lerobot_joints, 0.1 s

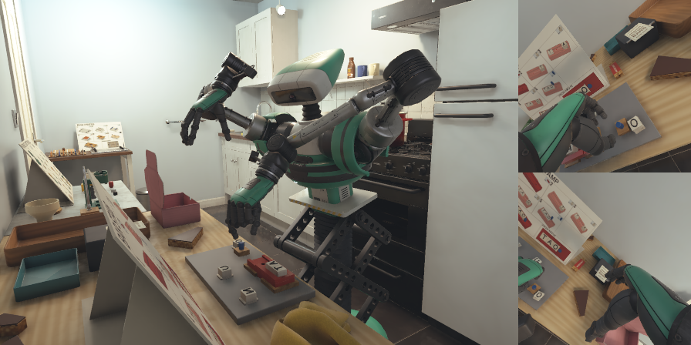R joints 130 19 -80 95 -98 97 -106, 496 31 289, 0 0 -100, 100 0 0, 96, tips 15 -12 123, 21 106 124, 4 106 125, -13 107 122, -28 104 102. L joints -16 133 24 128 70 -42 79, 506 202 74, 3 1 -100, -100 3 -3, 20, tips 15 -22 124, 15 -71 125, 6 -43 74, -10 -40 66, -22 -39 59. Torso joints 178. Base. Camera 931 864 371, -57 -80 -19, -81 59 -4
{"right_j1.pos": 129.7, "right_j2.pos": 19.2, "right_j3.pos": -80.5, "right_j4.pos": 94.7, "right_j5.pos": -98.3, "right_j6.pos": 97.1, "right_j7.pos": -105.7, "right_grip.pos": 100, "right_thumb_x.pos": 14.9, "right_thumb_y.pos": -12.0, "right_thumb_z.pos": 123.1, "right_index_x.pos": 21.1, "right_index_y.pos": 105.6, "right_index_z.pos": 124.2, "right_middle_x.pos": 3.9, "right_middle_y.pos": 106.3, "right_middle_z.pos": 125.3, "right_ring_x.pos": -12.6, "right_ring_y.pos": 106.7, "right_ring_z.pos": 121.6, "right_little_x.pos": -28.2, "right_little_y.pos": 104.3, "right_little_z.pos": 102.2, "left_j1.pos": -15.7, "left_j2.pos": 133.2, "left_j3.pos": 23.7, "left_j4.pos": 128.0, "left_j5.pos": 70.0, "left_j6.pos": -41.5, "left_j7.pos": 78.8, "left_grip.pos": 21, "left_thumb_x.pos": 15.0, "left_thumb_y.pos": -22.2, "left_thumb_z.pos": 124.5, "left_index_x.pos": 15.2, "left_index_y.pos": -71.3, "left_index_z.pos": 125.3, "left_middle_x.pos": 6.3, "left_middle_y.pos": -43.3, "left_middle_z.pos": 73.8, "left_ring_x.pos": -9.5, "left_ring_y.pos": -39.7, "left_ring_z.pos": 65.5, "left_little_x.pos": -21.6, "left_little_y.pos": -38.7, "left_little_z.pos": 59.1, "t1.pos": 177.7, "forward.pos": 0.0, "left.pos": 0.0, "turn_left.pos": 0.0}

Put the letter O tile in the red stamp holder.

{"right_j1.pos": 129.5, "right_j2.pos": 19.2, "right_j3.pos": -80.5, "right_j4.pos": 94.8, "right_j5.pos": -98.3, "right_j6.pos": 97.0, "right_j7.pos": -105.7, "right_grip.pos": 100, "right_thumb_x.pos": 14.9, "right_thumb_y.pos": -12.0, "right_thumb_z.pos": 123.1, "right_index_x.pos": 21.1, "right_index_y.pos": 105.6, "right_index_z.pos": 124.3, "right_middle_x.pos": 3.9, "right_middle_y.pos": 106.3, "right_middle_z.pos": 125.3, "right_ring_x.pos": -12.6, "right_ring_y.pos": 106.7, "right_ring_z.pos": 121.6, "right_little_x.pos": -28.2, "right_little_y.pos": 104.3, "right_little_z.pos": 102.2, "left_j1.pos": -23.5, "left_j2.pos": 134.0, "left_j3.pos": 33.9, "left_j4.pos": 129.0, "left_j5.pos": 67.6, "left_j6.pos": -49.0, "left_j7.pos": 85.2, "left_grip.pos": 21, "left_thumb_x.pos": 15.1, "left_thumb_y.pos": -22.1, "left_thumb_z.pos": 124.5, "left_index_x.pos": 15.1, "left_index_y.pos": -71.4, "left_index_z.pos": 125.2, "left_middle_x.pos": 6.2, "left_middle_y.pos": -43.3, "left_middle_z.pos": 73.8, "left_ring_x.pos": -9.6, "left_ring_y.pos": -39.7, "left_ring_z.pos": 65.4, "left_little_x.pos": -21.3, "left_little_y.pos": -38.8, "left_little_z.pos": 58.9, "t1.pos": 179.0, "forward.pos": 0.2, "left.pos": 0.0, "turn_left.pos": 0.0}
